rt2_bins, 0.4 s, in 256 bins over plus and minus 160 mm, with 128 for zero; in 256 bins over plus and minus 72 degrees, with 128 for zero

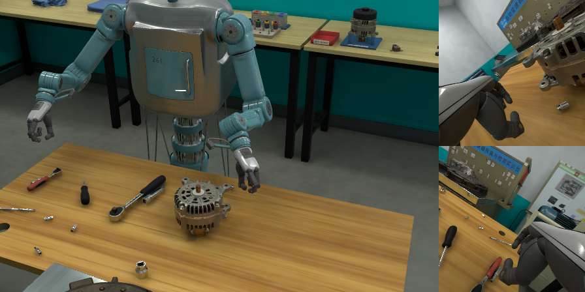R 571 -260 138, 27 22 -94, 96 -3 27, 15, tips 17 26 106, 17 67 108, 6 43 74. L 515 449 70, 27 16 -95, -60 -74 -29, 11, tips 17 -28 106, 18 -64 106, 6 -43 74. Base. Camera 1755 866 958, -81 -33 -48, -38 93 -1

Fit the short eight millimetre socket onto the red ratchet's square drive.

0 81 122 120 153 139 130 220 128 129 128 128 128 129 128 128 129 144 117 118 104 114 127 221 128 128 128 128 128 128 128 128 128 128 128 128
